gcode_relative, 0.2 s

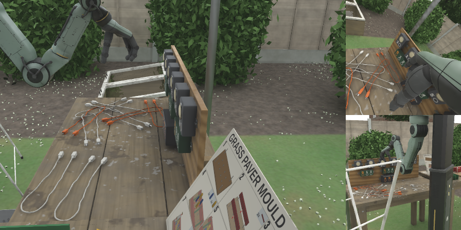R 559 -204 316, 0 0 -100, 100 0 0, 100, tips 19 -13 148, 23 125 149, 4 88 141, -16 94 144. Base. Camera -85 -1376 613, 58 72 -38, 79 -62 3

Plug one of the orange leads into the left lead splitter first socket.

G91 G1 X0.0 Y0.0 Z0.0 A0.0 B0.0 C0.0 S82.8
M100 (index) -1.5 -0.1 -0.1
M100 (middle) 1.9 -7.9 -28.4
M100 (ring) 2.1 -14.3 -39.5
